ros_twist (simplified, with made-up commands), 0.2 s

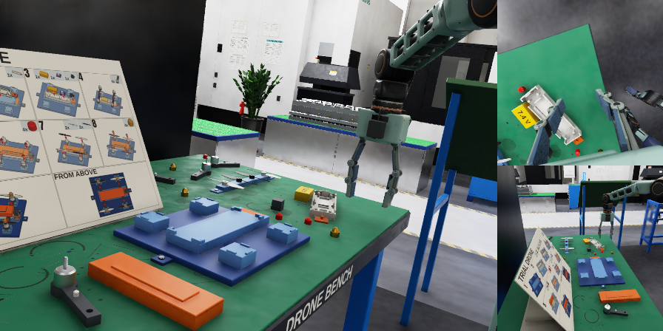R 701 0 52, 0 1 -100, -69 -73 0, 72. Base. Camera -220 457 287, 96 -19 -21, -16 -98 13

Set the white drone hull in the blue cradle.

twist: {linear: {x: 0.006, y: 0.024, z: 0.029}, angular: {x: -0.02, y: -0.06, z: 0.09}}
gripper: {position: 0.072}
cmd_vel: {linear: {x: 0.000, y: 0.000}, angular: {z: 0.00}}
